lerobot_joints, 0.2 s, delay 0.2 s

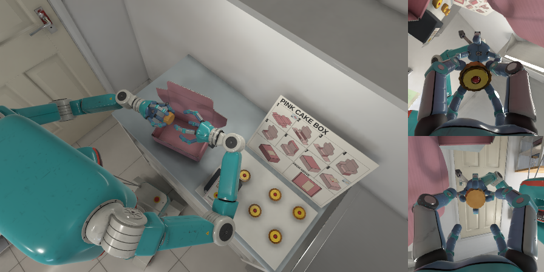R joints 26 43 -12 99 120 -77 -108, 427 -183 1086, -6 97 -24, -71 13 70, 84, tips 0 -49 123, 48 0 123, 0 48 123, -48 0 123. L joints 37 17 -45 92 -60 31 14, 424 -107 1075, 6 -99 11, 100 6 0, 46, tips 0 30 123, 31 0 122, 0 -30 122, -30 0 122. Torso joints 522. Base. Camera 115 -464 1886, 36 22 -91, 53 -85 0
{"right_j1.pos": 25.9, "right_j2.pos": 43.4, "right_j3.pos": -11.8, "right_j4.pos": 98.8, "right_j5.pos": 119.6, "right_j6.pos": -76.9, "right_j7.pos": -108.0, "right_grip.pos": 66, "right_thumb_x.pos": 0.0, "right_thumb_y.pos": -48.9, "right_thumb_z.pos": 123.1, "right_index_x.pos": 48.2, "right_index_y.pos": 0.0, "right_index_z.pos": 122.8, "right_middle_x.pos": 0.0, "right_middle_y.pos": 48.0, "right_middle_z.pos": 122.8, "right_ring_x.pos": -48.1, "right_ring_y.pos": 0.0, "right_ring_z.pos": 122.7, "left_j1.pos": 37.2, "left_j2.pos": 17.3, "left_j3.pos": -45.2, "left_j4.pos": 92.1, "left_j5.pos": -60.2, "left_j6.pos": 30.5, "left_j7.pos": 14.5, "left_grip.pos": 37, "left_thumb_x.pos": 0.0, "left_thumb_y.pos": 30.1, "left_thumb_z.pos": 122.5, "left_index_x.pos": 30.7, "left_index_y.pos": 0.0, "left_index_z.pos": 122.1, "left_middle_x.pos": 0.0, "left_middle_y.pos": -29.6, "left_middle_z.pos": 122.0, "left_ring_x.pos": -29.8, "left_ring_y.pos": 0.0, "left_ring_z.pos": 122.2, "t1.pos": 522.3, "forward.pos": 0.0, "left.pos": 0.0, "turn_left.pos": 0.0}

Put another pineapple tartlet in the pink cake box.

{"right_j1.pos": 22.8, "right_j2.pos": 61.2, "right_j3.pos": -8.5, "right_j4.pos": 103.5, "right_j5.pos": 116.3, "right_j6.pos": -84.3, "right_j7.pos": -103.0, "right_grip.pos": 67, "right_thumb_x.pos": 0.0, "right_thumb_y.pos": -48.9, "right_thumb_z.pos": 123.1, "right_index_x.pos": 48.6, "right_index_y.pos": 0.0, "right_index_z.pos": 122.8, "right_middle_x.pos": 0.0, "right_middle_y.pos": 48.7, "right_middle_z.pos": 122.6, "right_ring_x.pos": -47.8, "right_ring_y.pos": 0.0, "right_ring_z.pos": 122.6, "left_j1.pos": 57.9, "left_j2.pos": 29.8, "left_j3.pos": -61.7, "left_j4.pos": 96.0, "left_j5.pos": -71.7, "left_j6.pos": 31.5, "left_j7.pos": 44.1, "left_grip.pos": 25, "left_thumb_x.pos": 0.0, "left_thumb_y.pos": 23.0, "left_thumb_z.pos": 120.5, "left_index_x.pos": 20.5, "left_index_y.pos": 0.0, "left_index_z.pos": 119.2, "left_middle_x.pos": 0.0, "left_middle_y.pos": -21.7, "left_middle_z.pos": 120.0, "left_ring_x.pos": -20.5, "left_ring_y.pos": 0.0, "left_ring_z.pos": 119.5, "t1.pos": 522.2, "forward.pos": -0.1, "left.pos": 0.0, "turn_left.pos": 0.0}
